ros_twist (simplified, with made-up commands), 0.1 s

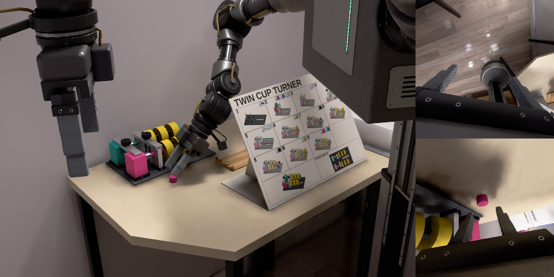R 450 -323 44, 64 18 -75, -28 96 0, 46. L 561 333 439, 0 0 -100, 0 -100 0, 110. Camera 466 846 668, -9 -90 -42, -99 12 -4

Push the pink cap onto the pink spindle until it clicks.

right_twist: {linear: {x: 0.004, y: -0.006, z: -0.053}, angular: {x: 0.00, y: 0.00, z: 0.00}}
right_gripper: {position: 0.046}
left_twist: {linear: {x: 0.000, y: 0.000, z: 0.000}, angular: {x: 0.00, y: 0.00, z: 0.00}}
left_gripper: {position: 0.110}
